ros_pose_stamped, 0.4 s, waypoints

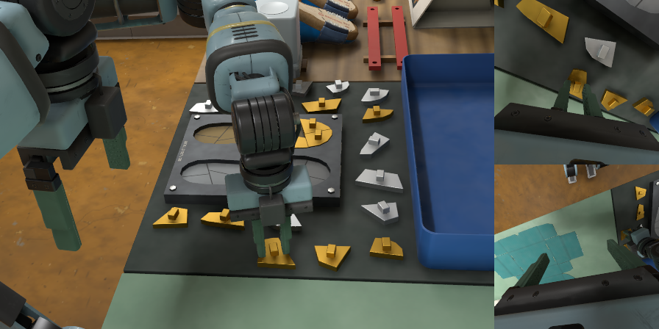R 424 -145 299, 0 0 -100, 0 100 0, 110. L 533 90 24, 0 0 -100, 94 33 0, 23. Base. Camera 715 -589 695, -23 77 -60, 97 23 -9
right_pose: {position: {x: 0.4239, y: -0.1448, z: 0.2990}, orientation: {x: 0.000, y: -1.000, z: 0.000, w: 0.000}}
right_gripper: {position: 0.1100}
left_pose: {position: {x: 0.5330, y: 0.0898, z: 0.0243}, orientation: {x: -0.577, y: -0.817, z: 0.000, w: 0.000}}
left_gripper: {position: 0.0234}
base: {forward: 0.0000, left: 0.0000, turn_left: 0.000}

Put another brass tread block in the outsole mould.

left_pose: {position: {x: 0.5329, y: 0.0898, z: 0.0243}, orientation: {x: -0.577, y: -0.817, z: 0.000, w: 0.000}}
left_gripper: {position: 0.0004}
base: {forward: 0.0001, left: 0.0003, turn_left: 0.000}
